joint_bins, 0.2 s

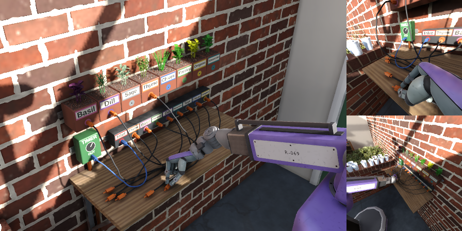R joints 3 67 64 60 -56 -35, 610 145 20, -22 66 -72, 96 29 -3, 0, tips 16 40 121, 17 58 121, 7 33 77, -8 29 69, -18 31 62. Torso joints 709. Base. Camera -27 817 878, 58 -62 -53, -73 -68 0

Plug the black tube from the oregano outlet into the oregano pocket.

128 130 128 127 127 130 0 128 130 128 129 125 127 128 127 125 128 128 126 128 128 126 128 128 128 128
